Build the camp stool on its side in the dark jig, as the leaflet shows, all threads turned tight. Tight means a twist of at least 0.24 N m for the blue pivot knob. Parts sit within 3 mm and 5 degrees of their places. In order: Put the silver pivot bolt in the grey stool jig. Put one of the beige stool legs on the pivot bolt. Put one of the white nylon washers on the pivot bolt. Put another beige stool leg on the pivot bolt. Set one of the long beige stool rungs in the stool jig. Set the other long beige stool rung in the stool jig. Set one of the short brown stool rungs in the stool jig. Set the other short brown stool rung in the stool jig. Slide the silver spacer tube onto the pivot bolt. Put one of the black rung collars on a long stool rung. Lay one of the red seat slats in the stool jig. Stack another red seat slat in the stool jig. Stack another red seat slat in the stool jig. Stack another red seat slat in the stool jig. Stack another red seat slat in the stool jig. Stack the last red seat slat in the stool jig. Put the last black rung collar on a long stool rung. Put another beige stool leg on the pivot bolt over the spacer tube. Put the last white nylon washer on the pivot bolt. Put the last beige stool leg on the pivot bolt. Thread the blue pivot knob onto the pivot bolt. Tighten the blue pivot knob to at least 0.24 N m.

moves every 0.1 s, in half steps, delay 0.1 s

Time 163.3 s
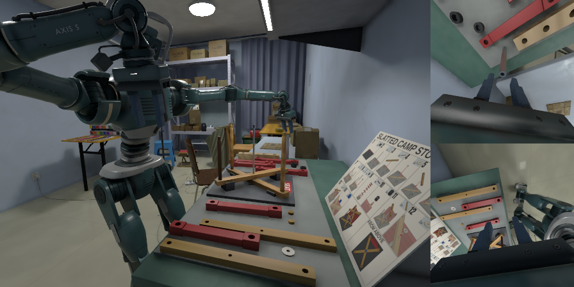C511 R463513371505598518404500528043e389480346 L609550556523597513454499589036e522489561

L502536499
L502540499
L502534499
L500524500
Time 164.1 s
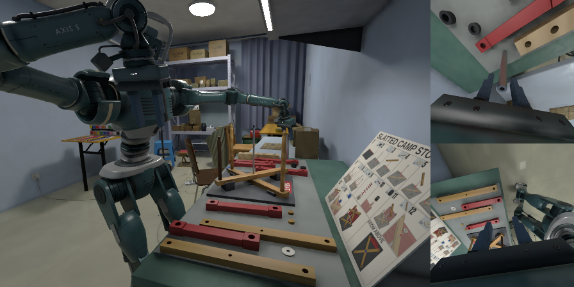C511 R463513371505598518404500528043e389480346 L609560556523597513455499589036e523493560

L500500500500500500464
hold
hold
hold
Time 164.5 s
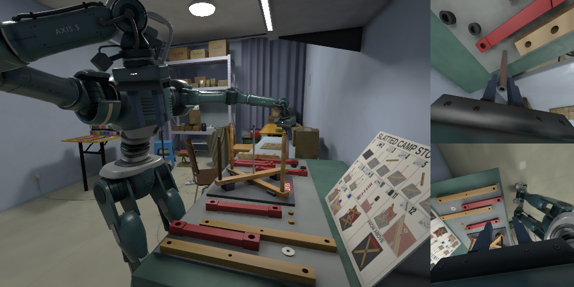C511 R463513371505598518404500528043e389480346 L609560556523597513455499589018e523493560

hold
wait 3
L500490500
L501478502
L501458502
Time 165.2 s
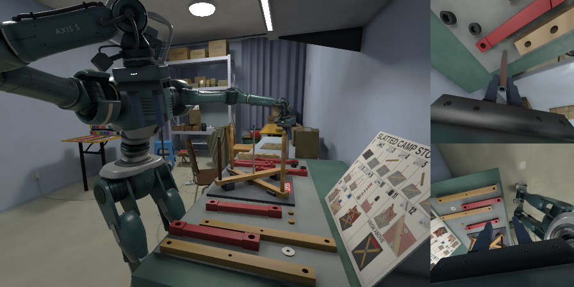C511 R463513371505598518404500528043e389480346 L609559556523597513455499589017e523493560

L500438500
L497420497e492468507
L493412492e493460504
L483420478500502500500e487466512
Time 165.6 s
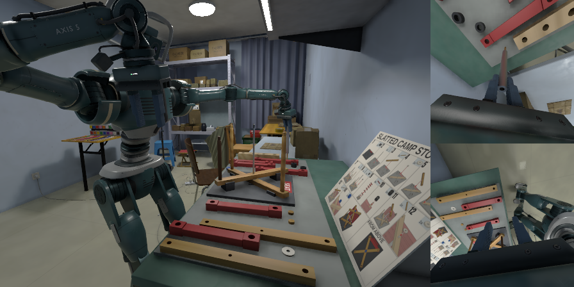C511 R463513371505598518404500528043e389480346 L609545556523597512455499589017e522488561

L469436459500504500500
L453446439500506500500
L445452424500506500500
L440454417500506500500
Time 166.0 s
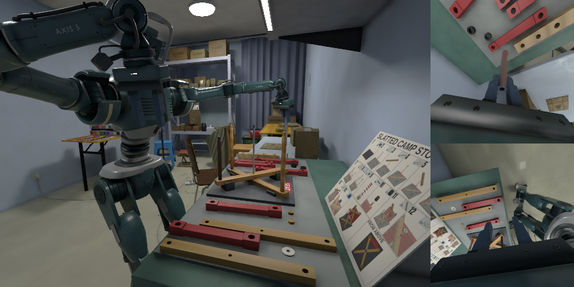C511 R463513371505598518404500528043e389481346 L601531546524596512458499591017e519483565

L439456418501506502500
L438456416501506502500
L438456416498506501500
L437456414498508501500
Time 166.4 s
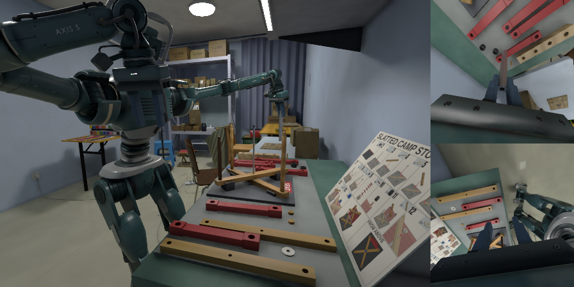C511 R463513371505598518404499528043e389481346 L589522528524596511462499592017e517481568

L438454416501508502500e507472481
L440454415501506502500
L439454414500506500500
L438456416500508500500
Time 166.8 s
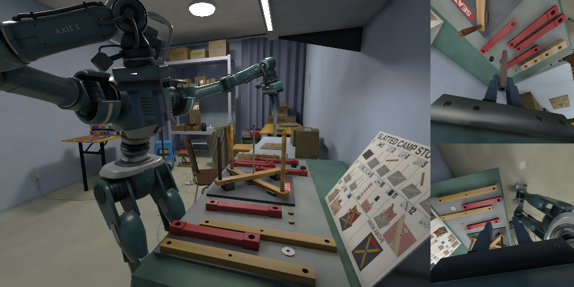C511 R463513371505598518404499528043e389480347 L576512510524597510466499594017e518475564

L439456418501508502500
L439456418499506502500e510462457
L440454415498506501500e509458452
L438454416500508500500e508458448
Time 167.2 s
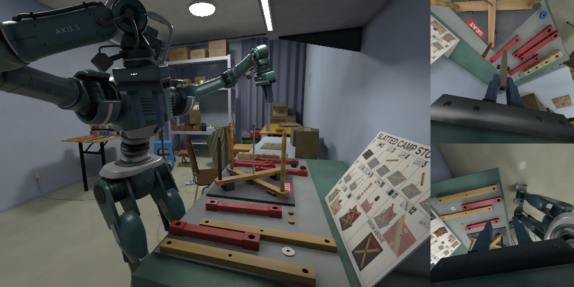C511 R463513371505598518404499528043e389480346 L563502492524597508471499596017e520469556

L440456417500508500500e506460442
L441456419500506500500e503456439
L442456421500506500500e491446440
L449464434498506501500e489452447
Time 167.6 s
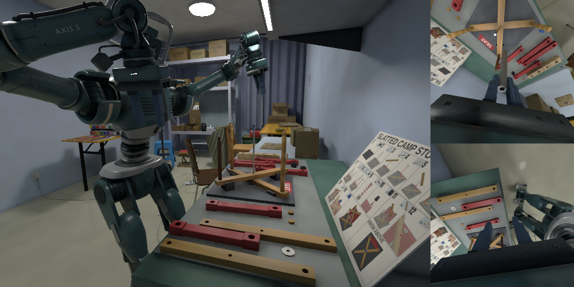C511 R463513371505598518404500528043e389480347 L550493475525597507476499597017e522460544

L460474447e492468457
L474484462500502500500e495482468
L484492475500502500500e498490480
hold
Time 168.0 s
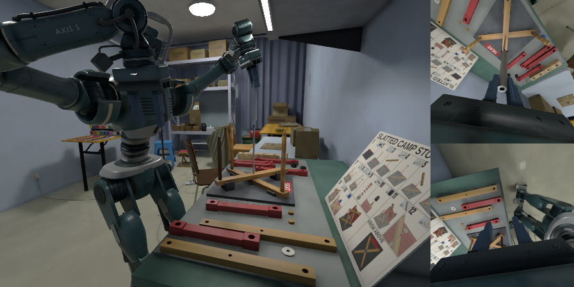C511 R463513371505598518404499528043e389480346 L542488464525597506479499598017e520452534

L498500499
hold
L500500500
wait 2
L501508502
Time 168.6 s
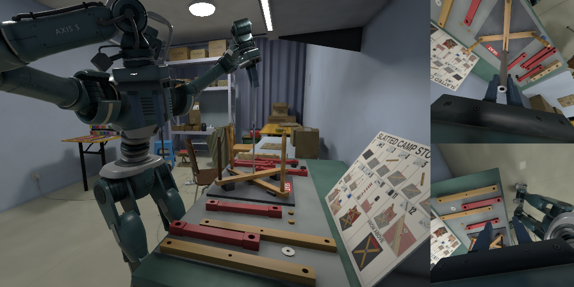C511 R463513371505598518404500528043e389480347 L542488464525597506479500598017e520452533

L502514501
L502518501
L502516499
L500514500
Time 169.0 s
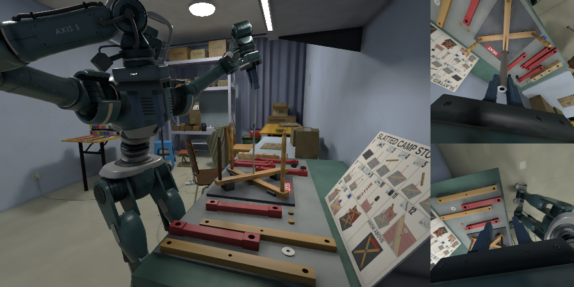C511 R463513371505598518404500528043e389480346 L542490464525597506479500598017e520453534

L500512500
hold
hold
hold
